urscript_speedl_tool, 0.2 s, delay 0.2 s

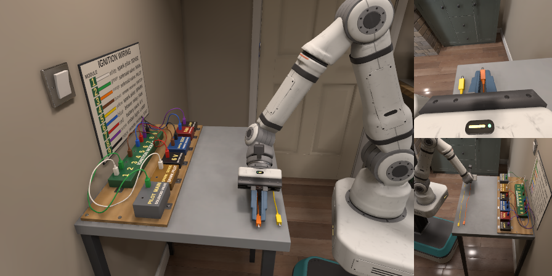R 112 478 495, -13 57 -81, -99 -2 14, 11. Base. Camera 1350, -2 46 89, 100 4 0

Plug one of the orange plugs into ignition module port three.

speedl(in_tool([0.125, 0.072, -0.175, 0.14, -0.46, -0.70]), a=5)
rq_move(255)
set_base([0.000, 0.000, 0.00])
